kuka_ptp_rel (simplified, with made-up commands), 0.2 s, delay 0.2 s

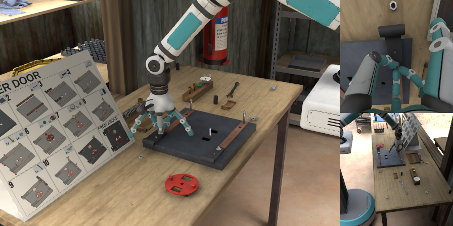R joints -14 52 87 0 41 73, 641 146 45, 0 0 -100, 52 -85 0, 9, tips 0 -12 133, 101 -33 138, 8 10 133, -7 10 133, -102 -33 138. Torso joints 788. Base. Camera -25 1143 704, 48 -76 -44, -85 -52 -3

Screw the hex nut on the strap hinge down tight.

PTP_REL {A1 -0.01, A2 -0.09, A3 0.01, A4 -0.05, A5 0.09, A6 -6.07}
GRIP(8.8)
SET_thumb({thumb_x 0.0, thumb_y -3.0, thumb_z 1.0})
SET_middle({middle_x 2.8, middle_y 1.8, middle_z 1.3})
SET_ring({ring_x -1.0, ring_y 2.9, ring_z 1.0})
